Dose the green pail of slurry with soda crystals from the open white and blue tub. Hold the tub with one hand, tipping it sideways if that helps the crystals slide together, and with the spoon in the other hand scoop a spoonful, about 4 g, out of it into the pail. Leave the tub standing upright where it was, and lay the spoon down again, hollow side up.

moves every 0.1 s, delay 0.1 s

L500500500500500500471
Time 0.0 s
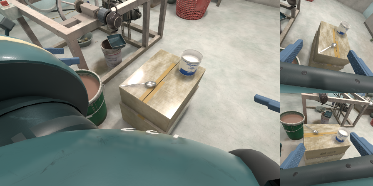C553 R580557308450537578569461562110e601590213 L442572351568540561571483432110e400575246

L501504501e504506502
L504509502500500500460e509515504
R500501500 L510518504500501501460e511517506
R499502500 L517526508499501502460
R497509501500500502500 L526528514499502503462
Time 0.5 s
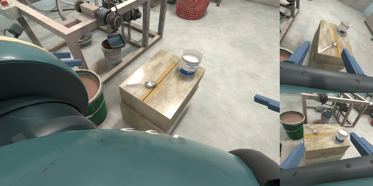C553 R580557308450537578569461562110e601590213 L446577352568541561571483432073e403580248

R495519501499500504500 L535526518499502503500
R492530503498500506500 L541522521499502503500
R488541504498499509500 L544517522499502504500
R485547505498499511500 L545513523499503504500
R484549506497499513500e469520489 L545510523499503504500
